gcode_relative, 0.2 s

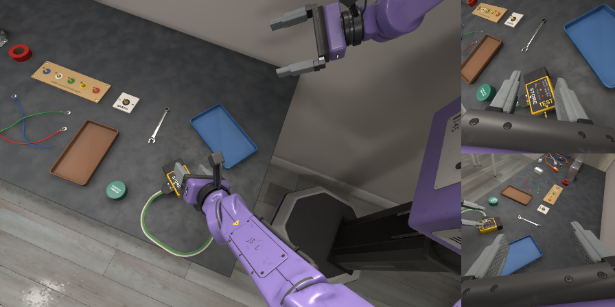R 534 3 334, 78 42 -47, 60 -72 36, 94. L 595 272 119, 71 -36 -61, -69 -56 -47, 52. Camera 443 437 705, 14 -40 -91, -86 -50 9

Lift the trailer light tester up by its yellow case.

T2 G91 G1 X-9.1 Y10.0 Z-11.3 A-5.4 B2.3 C4.0 S86.2
